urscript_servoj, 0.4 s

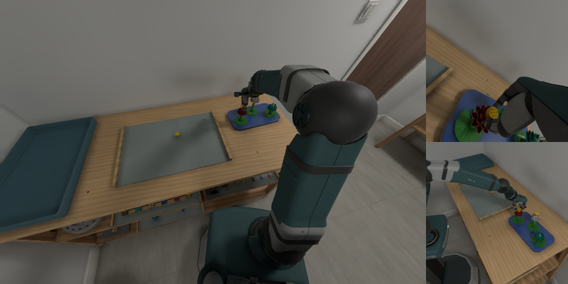R joints -6 18 100 25 0, 640 81 125, 0 0 -100, 99 11 0, 12, tips 16 28 124, 15 64 125, 7 45 70. Torso joints 492. Camera 14 181 615, 60 6 -80, 10 -99 0
servoj([-0.1129, 0.3176, 1.7377, 0.4438, 0.0009])
rq_move(224)
set_thumb([0.016, 0.028, 0.124])
set_index([0.015, 0.064, 0.125])
set_middle([0.007, 0.045, 0.070])
set_torso([0.492])

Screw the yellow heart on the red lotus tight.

rq_move(230)
set_thumb([0.000, 0.031, 0.124])
set_index([0.029, 0.062, 0.125])
set_middle([0.006, 0.045, 0.069])
